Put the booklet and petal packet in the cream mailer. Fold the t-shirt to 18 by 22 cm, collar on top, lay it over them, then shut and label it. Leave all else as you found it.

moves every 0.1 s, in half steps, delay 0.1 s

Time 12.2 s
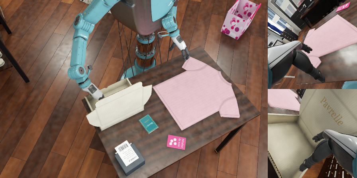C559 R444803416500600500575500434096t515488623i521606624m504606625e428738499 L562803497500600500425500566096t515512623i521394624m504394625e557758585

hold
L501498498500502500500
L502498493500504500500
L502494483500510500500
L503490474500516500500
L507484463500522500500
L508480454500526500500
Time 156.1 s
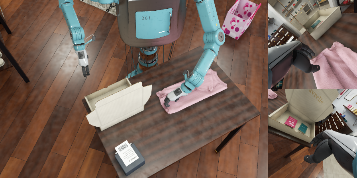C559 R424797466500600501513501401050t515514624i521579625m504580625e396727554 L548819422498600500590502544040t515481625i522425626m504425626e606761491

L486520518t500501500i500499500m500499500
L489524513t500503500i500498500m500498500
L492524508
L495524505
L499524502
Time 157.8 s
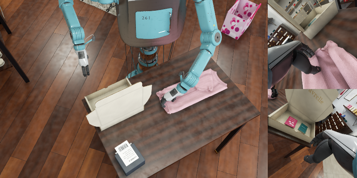C559 R424797466500600501513501401050t515514624i521579625m504580625e397727554 L545829426497600498589503545049t515485625i521421626m504421626e603764495

hold
L502508501t501500500
hold
Lt501500500
Lt501500500
hold
Lt501499500
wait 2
Lt500497500i500502500m500502500
L503506503t501489499i500507499m500504499
L505508503t501479497i500514498m500508498
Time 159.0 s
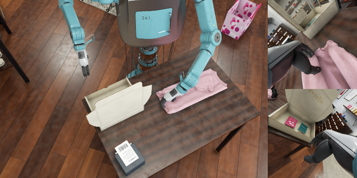C559 R424797466500600501513501401050t515514624i521579625m504580625e396727554 L545829426498600498589503545050t515486624i521421626m504421626e603764494

L505508503t503468492i500520496m500511497
Lt503470491i500519495m500512497
L503506503t502482494m500510498
Lt500497500i500504499m500506500
L505504503t499503502i500501501m500502501
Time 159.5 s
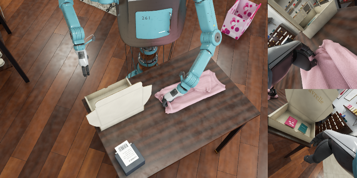C559 R424797465500600501513501401050t515514624i521579625m504580625e396727554 L546830426497600499589503545005t517458619i521440622m504435622e604765495

L505506503t499504502m500501501
L505508503t499508503i500498501m500499501
L505510503t499510504i500496502m500499502
L507510504t499511504i500495502m500498502
Lt499508503m500498501
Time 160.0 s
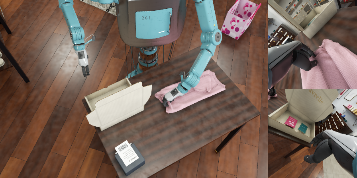C559 R424797466500600501513501401050t515514624i521579625m504580625e396727554 L546830426497600498589504545009t516462621i521438624m504436624e604765495

L507512504t500499501i500502500m500501500
L508512506t501489497i499509497m500505498
L508510506t502479492i499516494m500509497
L507510504t502477489i499517493m500510496
L505508503t503480490
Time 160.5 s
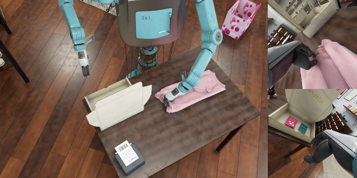C559 R424797466500600501513501401050t515514624i521579625m504580625e397727554 L547830427497600498589504545004t516458621i521440624m504438624e605765496

L505508505i500516494
L507508504t503480491m501508498
L507508504i499517493m501508497
L507510504t502479490m501509497
Li498518493
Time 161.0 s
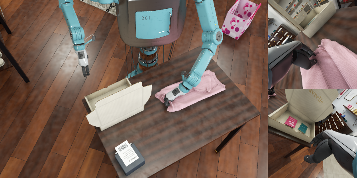C559 R424797466500600501513501401050t515514624i521579625m504580625e396727554 L548830427497600498589504545002t517457621i522440624m504439624e606765497

hold
hold
Lt503479490i501519493m500509497
hold
L505508503
Lt502478489i499519492m500509496
Lt502477489
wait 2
Lm500510496
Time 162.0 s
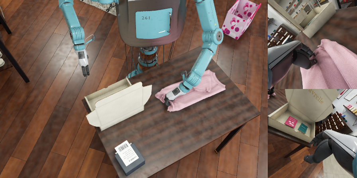C559 R424797466500600501513501401050t515514624i521579625m504580625e396727554 L548830428497600498589504545002t516457622i521440625m504440624e606765497

Li499520492
hold
hold
Lt502476488m501510496
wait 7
L505506503
L505502505
L507492504501502502500
L509482504499502504500
L514470505497500505500i498520491
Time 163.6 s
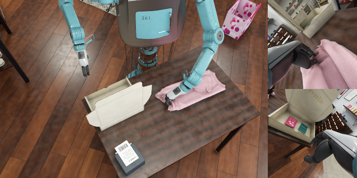C559 R424797465500600501513501401050t515514624i521579625m504580625e396727554 L549829428496600498589505544002t517457622i522440625m504441625e607764497

L514462506497500505500
L517458510498500507500
L519456509498500509500t502475488
L524458510496500509500i495520492
L526460512496500509500
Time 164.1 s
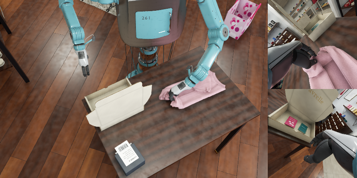C559 R424797466500600501513501401050t515514624i521579625m504580625e396727554 L554818430490599495589511544002t517458622i525441625m504441625e615763501

L528460513496500509500m501511495
L531460514496500509500i499521490
L533460516494500510500t504474487
L534464518494500510500
L536470517496500509500i497521491
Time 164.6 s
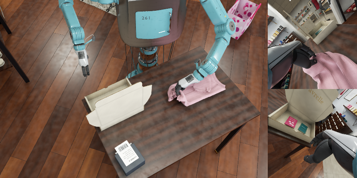C559 R424797465500600501513501401050t515514624i521579625m504580625e396727554 L561807434482598491588521544001t517458623i523441625m504441625e624759508

L538474517496500509500
L538478519495500512500
L539482521495500512500
L541482520495500512500
L543484521495500512500
